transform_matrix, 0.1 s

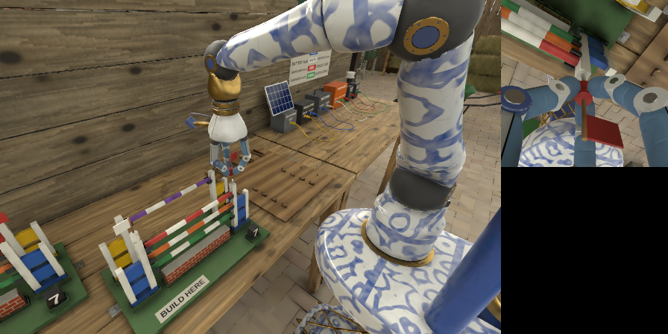R 429 209 1086, 0 -2 -100, 0 -100 2, 10, tips 0 -13 147, 10 6 146, -12 7 147. Base. Camera 38 543 1407, 59 -61 -53, -72 -69 0
matrix: 1.000 0.004 0.004 0.429 0.004 -1.000 -0.017 0.209 0.004 0.017 -1.000 1.086; gripper: 0.010; thumb: 0.000 -0.013 0.147; index: 0.010 0.006 0.146; middle: -0.012 0.007 0.147
base: 0.000 0.000 0.000

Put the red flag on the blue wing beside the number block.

matrix: 0.999 -0.040 0.012 0.427 -0.040 -0.999 -0.018 0.208 0.012 0.017 -1.000 1.081; gripper: 0.000; thumb: 0.000 -0.006 0.144; index: 0.005 0.003 0.143; middle: -0.005 0.002 0.143
